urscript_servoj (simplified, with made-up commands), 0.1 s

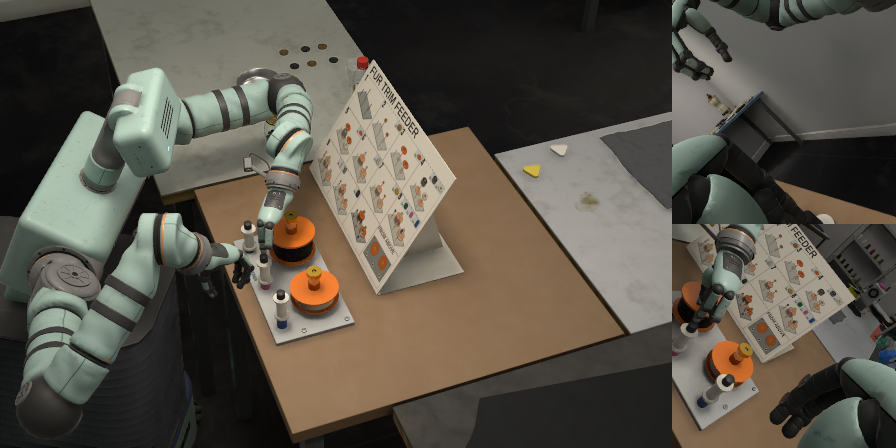R joints 92 99 -15 122 149 -100 47, 452 -222 232, 2 3 -100, 70 71 3, 32, tips 13 17 105, 18 61 105, 3 61 105. L joints 97 62 -47 122 124 -62 9, 462 -2 104, -6 -30 -95, -3 96 -29, 0, tips 18 -37 68, 15 -40 104, 5 -37 62. Torso joints 43. Base. Camera 821 -1313 1428, -12 72 -68, 99 17 0
right: servoj([1.5973, 1.7198, -0.2614, 2.1367, 2.5995, -1.7412, 0.8274])
right: rq_move(155)
right: set_thumb([0.013, 0.017, 0.105])
right: set_index([0.018, 0.061, 0.105])
right: set_middle([0.003, 0.061, 0.105])
left: servoj([1.6859, 1.0833, -0.8233, 2.1283, 2.1703, -1.0852, 0.1547])
left: rq_move(255)
left: set_thumb([0.018, -0.037, 0.068])
left: set_index([0.015, -0.040, 0.104])
left: set_middle([0.005, -0.037, 0.062])
set_torso([0.043])
set_base([0.000, 0.000, 0.0000])

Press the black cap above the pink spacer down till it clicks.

right: servoj([1.5969, 1.7171, -0.2630, 2.1343, 2.5977, -1.7423, 0.8265])
right: rq_move(154)
right: set_thumb([0.013, 0.016, 0.105])
right: set_index([0.018, 0.062, 0.105])
left: servoj([1.6708, 1.0788, -0.8299, 2.1298, 2.1537, -1.0790, 0.1478])
left: set_index([0.015, -0.042, 0.105])
set_base([0.000, 0.000, 0.0001])
